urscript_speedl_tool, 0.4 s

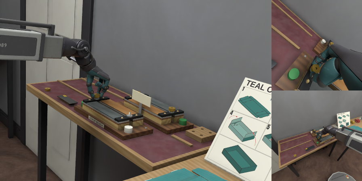R -125 449 1438, -2 100 0, 76 2 65, 18, tips 15 31 121, 24 64 123, 6 66 123, -8 28 65, -17 31 57. Base. Camera 527, 2 28 96, 100 -9 0

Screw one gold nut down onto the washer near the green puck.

speedl(in_tool([0.001, 0.002, -0.002, -0.02, 0.01, 2.04]), a=5)
rq_move(246)
set_thumb([0.000, 0.000, 0.000])
set_index([0.000, 0.000, 0.000])
set_middle([0.000, 0.000, 0.000])
set_ring([0.000, 0.000, -0.004])
set_little([0.000, 0.000, 0.000])
set_base([0.000, 0.000, 0.000])
